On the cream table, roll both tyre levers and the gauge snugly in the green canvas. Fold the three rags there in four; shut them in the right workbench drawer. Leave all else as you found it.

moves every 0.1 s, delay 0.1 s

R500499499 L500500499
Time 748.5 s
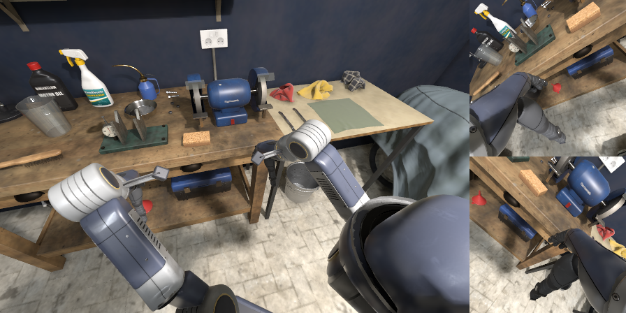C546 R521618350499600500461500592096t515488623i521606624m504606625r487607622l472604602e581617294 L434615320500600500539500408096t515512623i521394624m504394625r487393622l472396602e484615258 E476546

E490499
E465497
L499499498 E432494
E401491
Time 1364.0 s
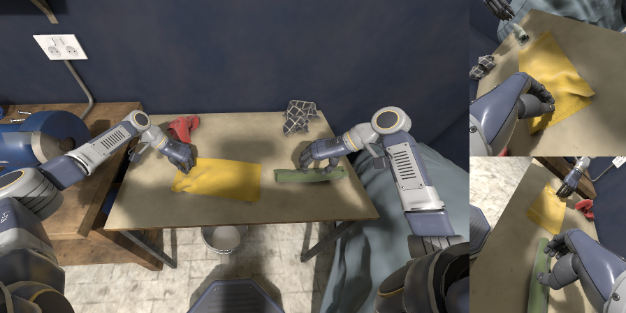C550 R563628341499600500402499521040t515519625i521574625m504574625r488575622l472577609e602609271 L449649358500600500401500512000t515457625i521446626m504450627r487452622l472449609e395585294 E497550

L500501499
Lt501490497m500503498
L499501499t501486496i499506498m500504498
L499502499t501484495i499507497
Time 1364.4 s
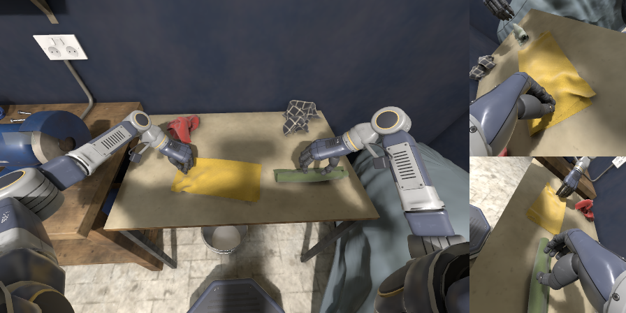C550 R563628341499600500402499521040t515519625i521574625m504574625r488575622l472577609e601609271 L449649358500600500401500512000t515456625i522448626m503453626r487453622l472452609e395585295 E497550

Lm501504498
hold
Lt502486495
hold
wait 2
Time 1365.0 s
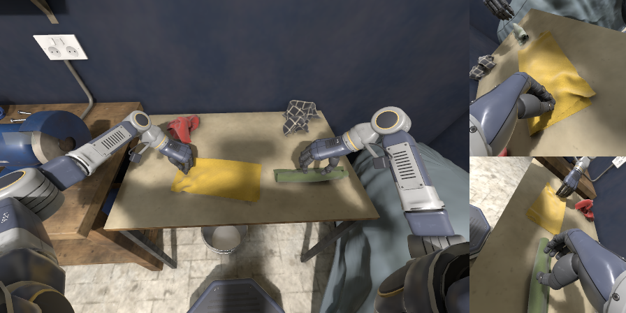C550 R563628341499600500402499521040t515519625i521574625m504574625r488575622l472577609e601609271 L449650358500600500401500512000t515454625i522447626m504454625r487453622l472452609e395585295 E497550

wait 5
L500502498
hold
hold
L501496499t502481493i498511496m500504498
L502491498t502477491i498514495m500506497
L503488498500501500500t502477490i498515494
L504487498500501501500
L509483498500500503500
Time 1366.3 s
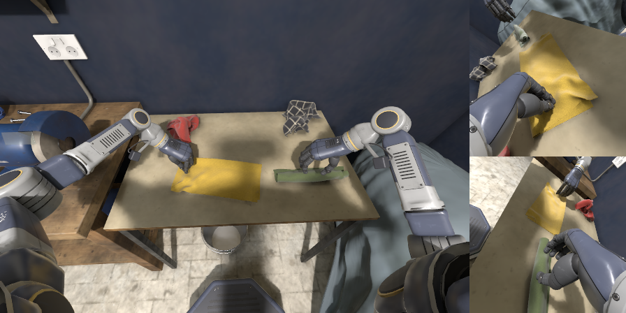C550 R563628341499600500402499521040t515519625i521574625m504574625r488575622l472577609e602609271 L450646357500600500401500513000t514452624i523447626m503454625r487453622l472452609e394583295 E497550

L514478497501500505500i497514494m502505497
L517477497501500506500t501506501i498503499m501495500r500496500l500496500e503481509
L518477497501500506500e505480510
L518477497501500506500m500496500l500496500e508481512
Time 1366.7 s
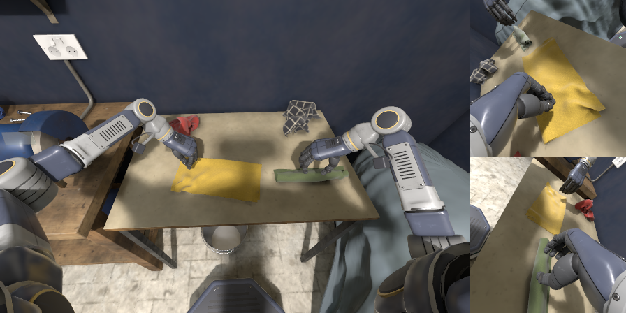C550 R563628341499600500402499521040t515519625i521574625m504574625r488575622l472577609e601609271 L457636356491600501401491513000t515454624i522445627m504452624r487450622l473449609e395576298 E497550

L516478497500500505500t500501499e508482510
L509486498500500503500t500500499
L503495499t500498499
R499500499 Lt500497499i500504499m500501500
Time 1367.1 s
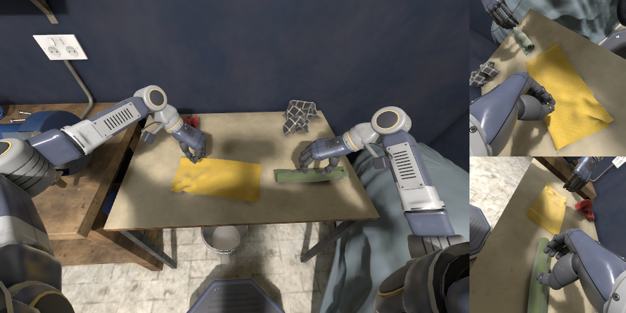C550 R563628341499600500402499521040t515519625i521574625m504574625r488575622l472577609e601609271 L461630356486599502402486513000t515457624i521447626m504450625r487449622l472447609e397571301 E497550

hold
Li500503499
Lt500498499m500499500
Li500502499
